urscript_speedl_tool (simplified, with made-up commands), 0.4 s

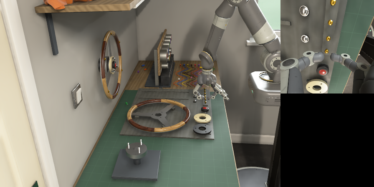R 362 832 1627, 0 100 0, 99 0 -10, 14, tips 0 -20 158, 30 125 156, 0 18 160, -30 125 156. Base. Camera 879, -2 43 90, 100 6 0

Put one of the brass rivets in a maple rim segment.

speedl(in_tool([0.001, -0.001, 0.041, 0.00, 0.00, 0.00]), a=5)
rq_move(231)
set_thumb([0.000, 0.000, 0.000])
set_index([0.000, 0.000, 0.000])
set_middle([0.000, 0.000, 0.000])
set_ring([0.000, 0.000, 0.000])
set_base([0.000, 0.000, 0.000])
